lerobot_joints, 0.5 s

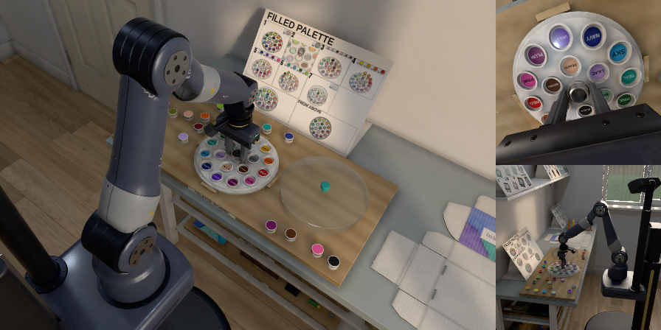R joints -2 30 97 0 53 2, 466 12 56, 0 0 -100, 1 100 0, 39. Torso joints 418. Base. Camera -134 -400 867, 55 34 -76, 58 -81 6
{"j1.pos": -1.5, "j2.pos": 29.5, "j3.pos": 97.2, "j4.pos": 0.4, "j5.pos": 53.0, "j6.pos": 1.7, "grip.pos": 35, "t1.pos": 418.0, "forward.pos": 0.0, "left.pos": 0.0, "turn_left.pos": 0.0}

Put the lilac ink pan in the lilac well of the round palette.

{"j1.pos": -3.3, "j2.pos": 27.5, "j3.pos": 96.5, "j4.pos": 0.3, "j5.pos": 55.8, "j6.pos": 2.0, "grip.pos": 33, "t1.pos": 418.0, "forward.pos": 0.0, "left.pos": -0.1, "turn_left.pos": 0.0}
